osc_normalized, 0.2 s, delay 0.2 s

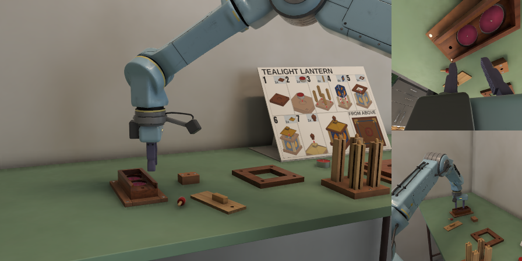R 674 242 74, -1 0 -100, 72 -70 0, 42. Base. Camera 4 786 304, 69 -70 -18, -71 -70 0

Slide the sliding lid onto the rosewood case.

[-0.197, -0.103, -0.008, -0.008, 0.005, -0.386, 0.23, 0.000, 0.000, 0.000]
